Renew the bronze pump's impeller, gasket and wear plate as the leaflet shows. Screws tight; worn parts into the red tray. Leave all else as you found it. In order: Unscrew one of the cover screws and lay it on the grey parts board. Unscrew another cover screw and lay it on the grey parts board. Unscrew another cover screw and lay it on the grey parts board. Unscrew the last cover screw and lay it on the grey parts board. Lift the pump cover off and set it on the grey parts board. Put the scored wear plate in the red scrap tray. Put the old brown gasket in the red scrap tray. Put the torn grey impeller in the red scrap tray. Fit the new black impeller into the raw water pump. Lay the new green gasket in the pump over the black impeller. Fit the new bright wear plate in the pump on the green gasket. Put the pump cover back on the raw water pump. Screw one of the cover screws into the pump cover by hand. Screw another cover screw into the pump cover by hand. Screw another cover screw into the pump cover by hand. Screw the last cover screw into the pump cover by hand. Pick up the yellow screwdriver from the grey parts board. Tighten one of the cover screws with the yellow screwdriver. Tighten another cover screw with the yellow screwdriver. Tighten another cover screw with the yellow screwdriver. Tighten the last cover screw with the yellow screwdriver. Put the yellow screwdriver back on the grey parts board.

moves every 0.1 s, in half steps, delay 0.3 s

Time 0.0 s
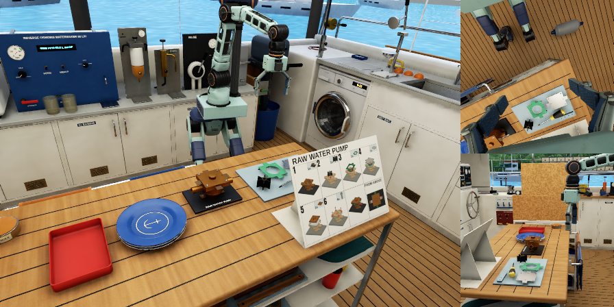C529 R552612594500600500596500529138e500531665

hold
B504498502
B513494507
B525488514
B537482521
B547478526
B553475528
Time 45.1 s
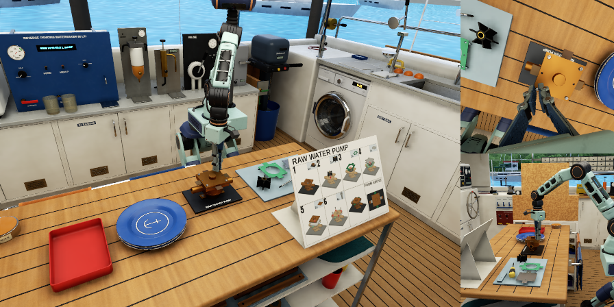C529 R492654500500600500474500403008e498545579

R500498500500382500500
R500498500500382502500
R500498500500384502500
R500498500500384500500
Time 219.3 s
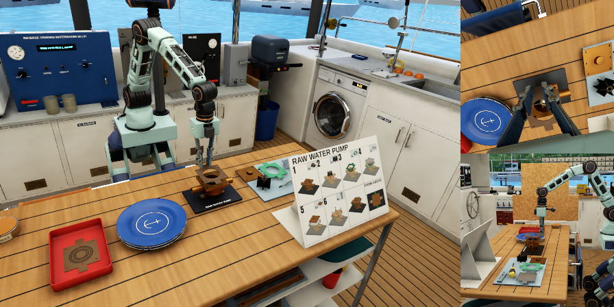C529 R477648497500600499589501546023e421541553

R405500424
R405502424
R405500424
R407500426
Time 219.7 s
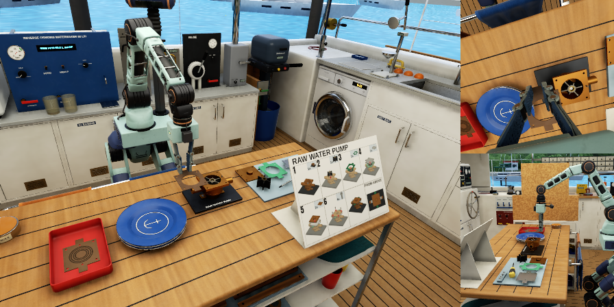C529 R457648481500600500589500546023e414541548

R405500424
R403502424
R405502426
R405500426
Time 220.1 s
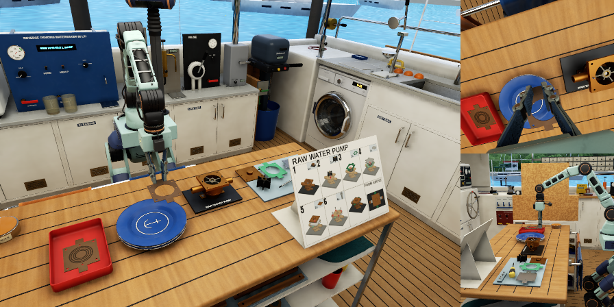C529 R436648464500600501589500546023e408545541

R405500424
R405500424
R407502426
R405502426
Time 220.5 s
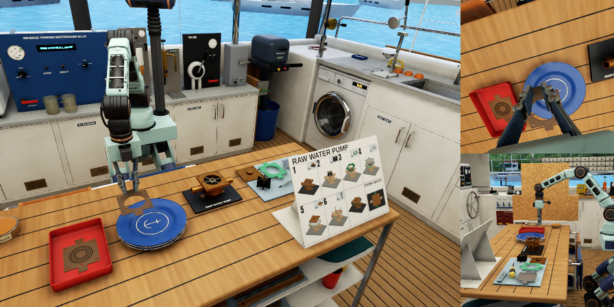C529 R415648448500600501589500546023e401552530

R405506426
R409514428
R432542446
R460570467
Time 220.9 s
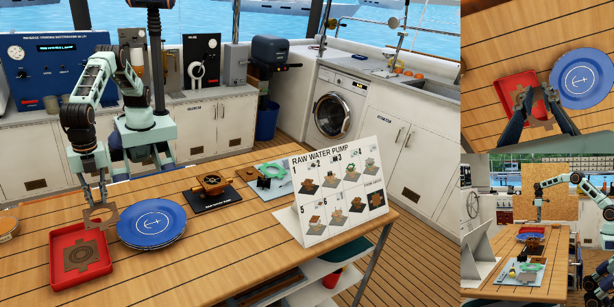C529 R395648432500600501589499546023e393564518

R485584485
R498582496
R502572500
R502558500
